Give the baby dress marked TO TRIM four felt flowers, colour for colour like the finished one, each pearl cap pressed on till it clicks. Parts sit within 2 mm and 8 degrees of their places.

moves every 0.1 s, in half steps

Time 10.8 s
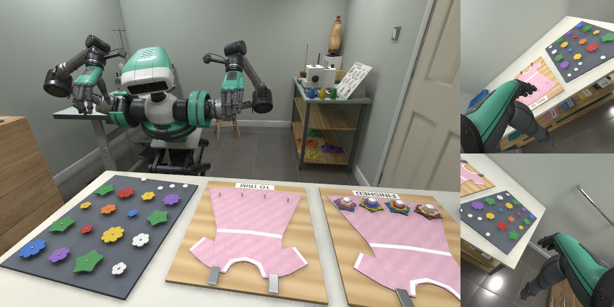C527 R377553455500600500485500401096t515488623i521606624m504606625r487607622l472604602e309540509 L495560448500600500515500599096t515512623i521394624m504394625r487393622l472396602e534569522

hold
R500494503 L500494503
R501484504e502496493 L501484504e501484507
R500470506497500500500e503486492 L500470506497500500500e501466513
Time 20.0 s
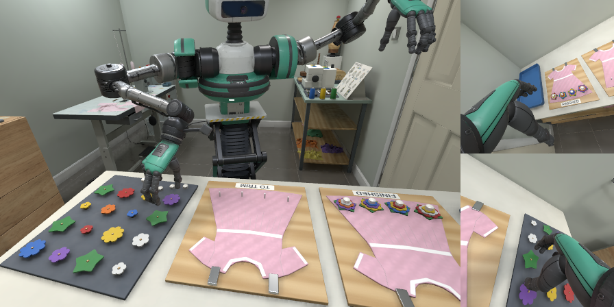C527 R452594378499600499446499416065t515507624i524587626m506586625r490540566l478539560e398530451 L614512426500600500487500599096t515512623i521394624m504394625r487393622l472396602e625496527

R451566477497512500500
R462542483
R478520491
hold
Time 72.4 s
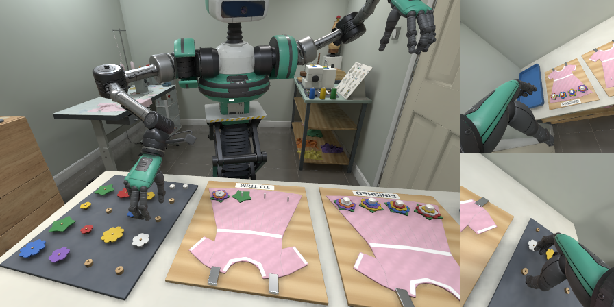C527 R441599369499600498467498406056t515512624i523582625m506582625r490540566l479539560e395531455 L614512426500600500487500599096t515512623i521394624m504394625r487393622l472396602e625496527

R398502455
R400508457
R414516463
R436522472
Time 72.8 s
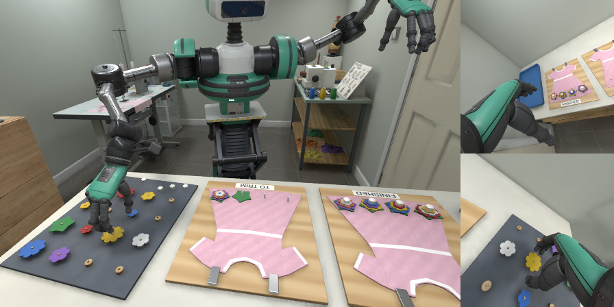C527 R422602361499600499467498406056t515512624i523582625m506582625r490540566l479539560e392531458 L614512426500600500487500599096t515512623i521394624m504394625r487393622l472396602e625496527

R462518483
R485508492
hold
hold
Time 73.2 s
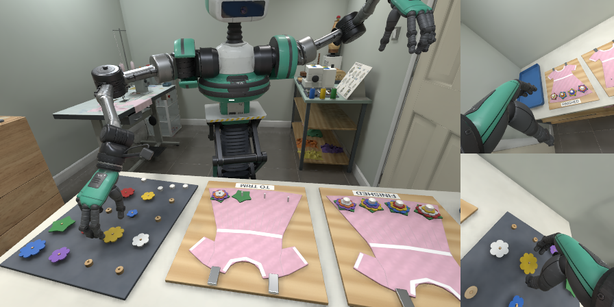C527 R419604360499600498467498406056t515512624i523582625m506582625r490540566l479539560e392532458 L614512426500600500487500599096t515512623i521394624m504394625r487393622l472396602e625496527

R501500501
hold
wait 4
R502514496
R503528492
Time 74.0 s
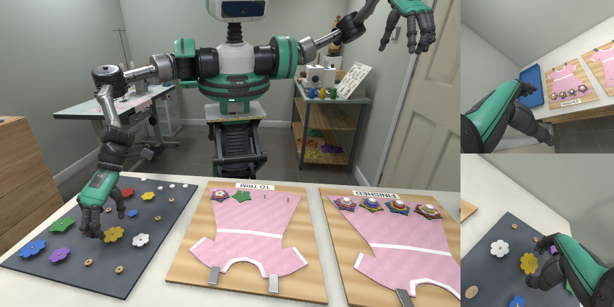C527 R419604360499600498467498406056t515512624i523582625m506582625r490540566l479539560e392532458 L614512426500600500487500599096t515512623i521394624m504394625r487393622l472396602e625496527

R503532492e512504489
R500524497
R500512500
hold
